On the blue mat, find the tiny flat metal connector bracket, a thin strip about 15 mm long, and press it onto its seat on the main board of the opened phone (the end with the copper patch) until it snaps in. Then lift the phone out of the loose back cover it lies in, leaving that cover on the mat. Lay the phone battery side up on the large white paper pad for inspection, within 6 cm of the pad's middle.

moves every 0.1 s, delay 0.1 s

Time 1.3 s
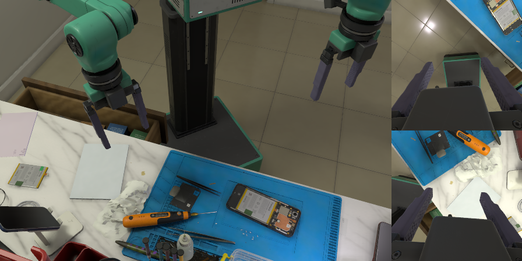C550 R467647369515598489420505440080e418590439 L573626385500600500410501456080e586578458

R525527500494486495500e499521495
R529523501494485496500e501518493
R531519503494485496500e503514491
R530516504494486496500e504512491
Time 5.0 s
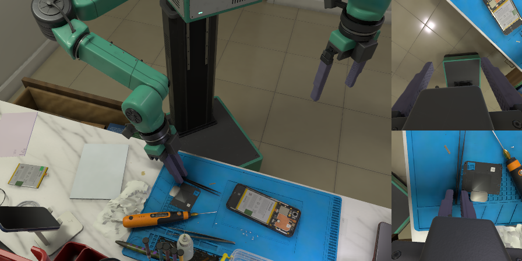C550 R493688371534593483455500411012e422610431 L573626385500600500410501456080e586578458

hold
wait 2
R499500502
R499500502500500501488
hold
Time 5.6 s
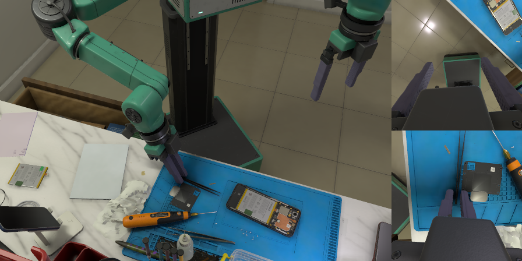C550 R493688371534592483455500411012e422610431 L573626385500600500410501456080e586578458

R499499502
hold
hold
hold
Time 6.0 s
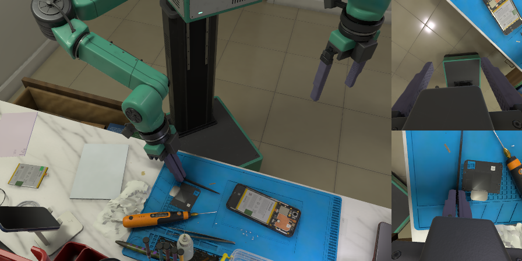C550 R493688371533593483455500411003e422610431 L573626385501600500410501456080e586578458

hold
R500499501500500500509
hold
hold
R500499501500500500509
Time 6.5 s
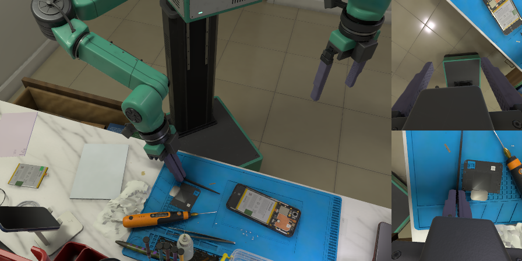C550 R493688371533593483455500411003e422610431 L573626385500600500410501456080e586578458

R500499501500500500509
R500499501500500500509
hold
R501499501499500500509
hold
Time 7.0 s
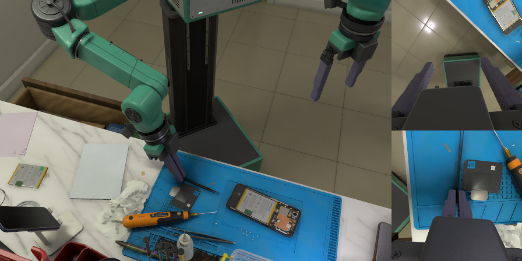C550 R493688371533593483455500411004e422610431 L573626385500600500410501456080e586578458

R500499501500500500500
hold
hold
R501499501500500500510
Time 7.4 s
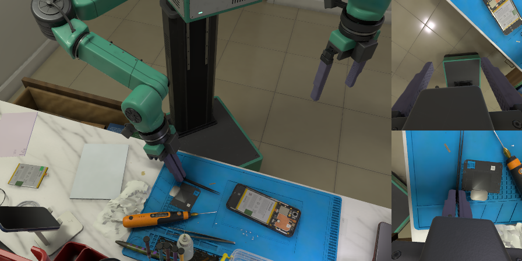C550 R493688371533593483455500411004e422610431 L573626385500600500410501456080e586578458

R501499501500500500509
R500500501
R499499502
R498499503
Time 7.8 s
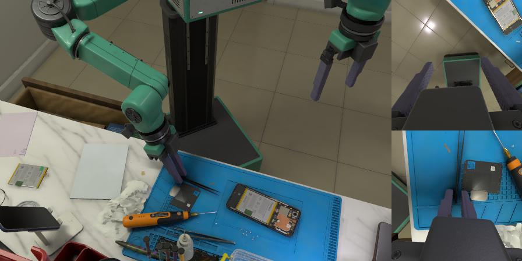C550 R493688371533593483455500411013e422610431 L573626385500600500410501456080e586578458

R498499502
hold
hold
R501499501500500500488
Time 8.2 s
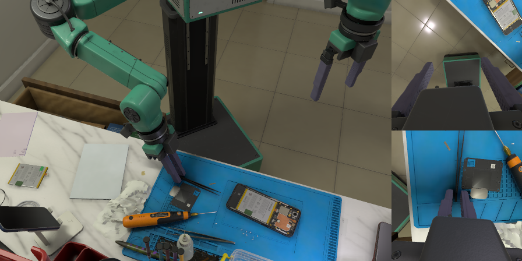C550 R492688371533593483455500411013e422609431 L573626385500600500410501456080e586578458

hold
hold
hold
hold
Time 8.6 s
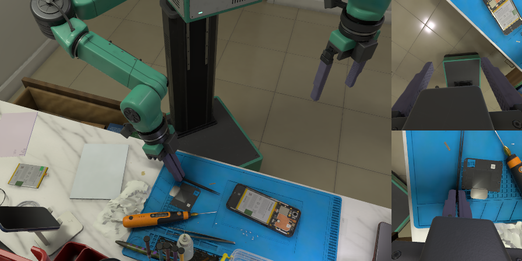C550 R492688371533593483455500411003e422609431 L573626385500600500410501456080e586578458

hold
R500496501500500500509
R499493501500499501500
R498489499501496503500
R497487497502493506500
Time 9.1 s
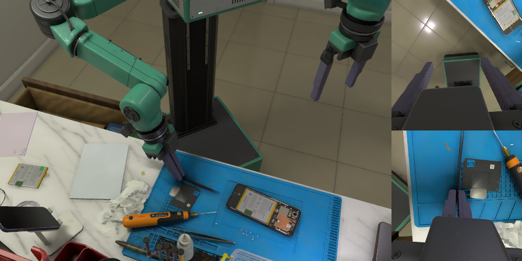C550 R492687371532593484457500410003e422609431 L573626385500600500410501456080e586578458

R495488496503490508509
R494489495503487509509
R495490494503485509500
R495491494502485509509
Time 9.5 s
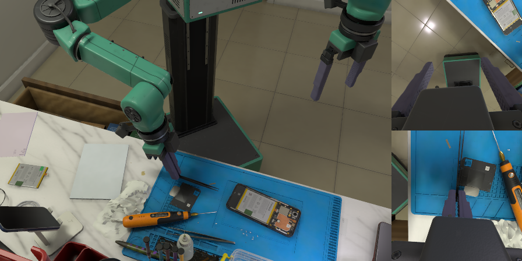C550 R490682369523597493473500404004e426613427 L573626385501600500410501456080e586578458

R496491494501485508500
R496492494501484507500
R496496493500484505500
R497500493500484503500
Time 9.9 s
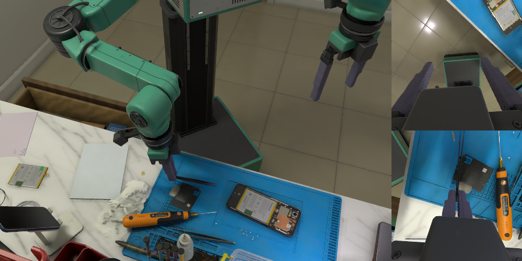C550 R488679366514599499494500400004e431616423 L573626385501600500410501456080e586578458

R498503494500485502500
R498505495499488501500
R499505497499492500500
R500503499499496500500
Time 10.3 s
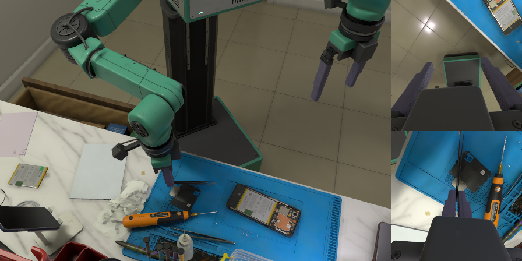C550 R487681362510599502518500402004e434618420 L573626385500600500410501456080e586578458

hold
R500499501500500500500
hold
R501499501
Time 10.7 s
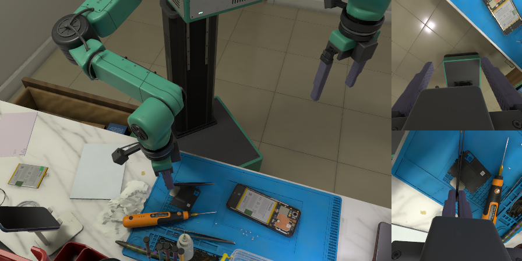C550 R486681362510599502520500402004e435619420 L573626385500600500410501456080e586578458

hold
R500500502
R500501503
R500501503
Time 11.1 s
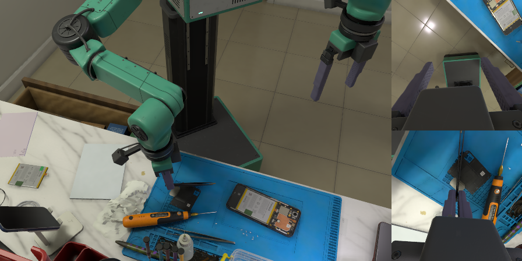C550 R487682362510599502520500402004e435619420 L573626385500600500410501456080e586578458

R500501502
hold
hold
R501499501
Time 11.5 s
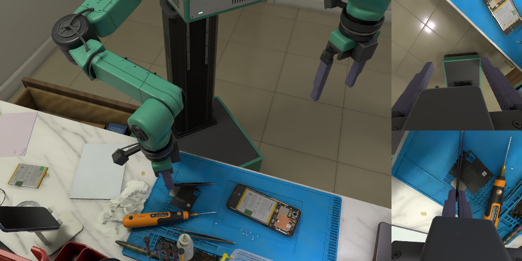C550 R487683362510599502520500402004e434619420 L573626385500600500410501456080e586578458

hold
hold
hold
R500499501500500500490
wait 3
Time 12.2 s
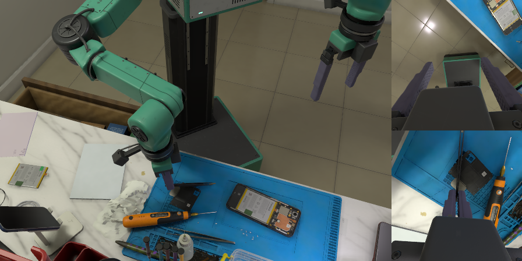C550 R487683362510599502520500402003e435619420 L573626385500600500410501456080e586578458

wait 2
R500497501
R500495501
R500492502
R501489502
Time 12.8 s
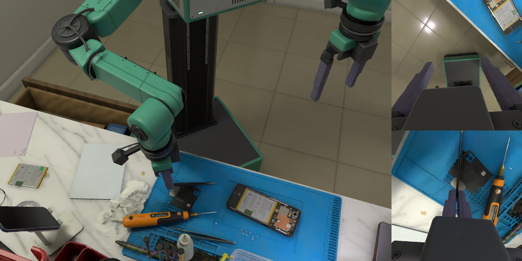C550 R486681362510599502520500402003e434618420 L573626385500600500410501456080e586578458

R501492501
R500497501
R500499502
hold
hold
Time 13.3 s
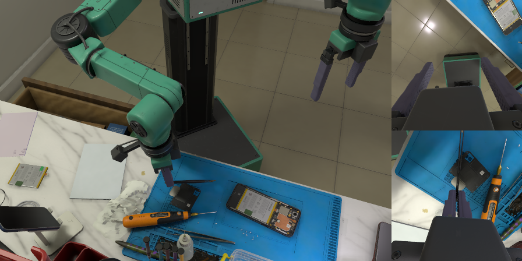C550 R487679362511599502520500402003e434618420 L573626385500600500410501456080e586578458

R502498503500502500500 L503501502499503500500
R503497504500506500500 L506503503499506500500
R506495507500511500500 L510505504499509500500
R508493509500514500500 L513506504498513501500
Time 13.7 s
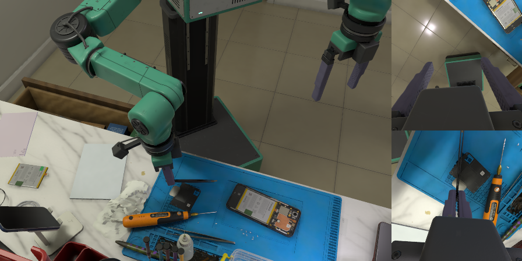C550 R487679363511599502513500401003e434618421 L575627385501600500408500462080e587578459

R509492510500516500500 L515507505498516501500
R511493510501518500500 L516508505498516500500
R513495510501518500500 L516508504498516500500
R514497510501518500500 L516508504498517500500
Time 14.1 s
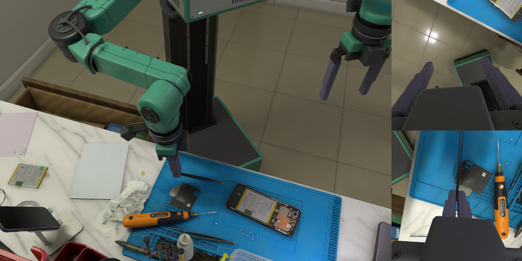C550 R493676368511599499484501401003e433618421 L582631387499600496401499488080e596581462

R515498510501518500500 L515508505498517501500
R516499510500518500500e504501497 L516508505497516501500
R517499510500518500500 L516508505497516500500
R517499510501518499500 L516508505498516500500e509504507
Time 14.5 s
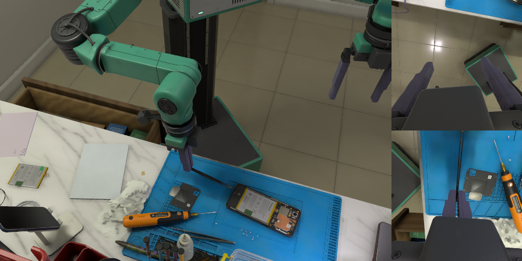C550 R499675372510599497457501410003e435619420 L589635388497600493401498514080e602584466

R517499509501518499500 L516508504498516500500e507502505
R518499508500519500500 L515508504498516500500e508506505
R520499507500518500500 L515508505498517500500e508507505
R522499506500518500500 L516508505498517501500
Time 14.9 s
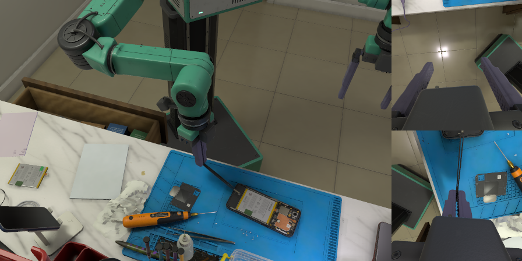C550 R506676375509599495436502423003e438621419 L595638389495600492406498535080e605585469

R523499505500518499500 L516508505498516501500
R523499504500518499500 L515508504498516500500
R523499504500518499500 L514508504498516500500
R523499504500518500500 L513507504498514500500
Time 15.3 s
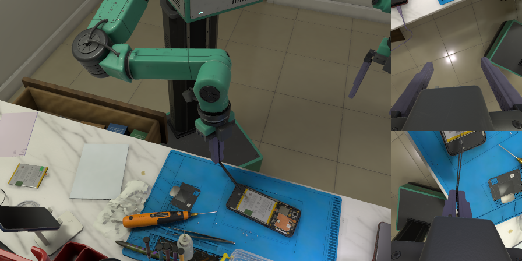C550 R518675376508599493416503446003e447626415 L603643391491599491420499560080e609589472

R523500502500518500500 L510504504498510500500
R524499501500518499500 L506503503499507500500
R525499499500519499500 L503501502
R526499497500518499500 L500500501500501500500
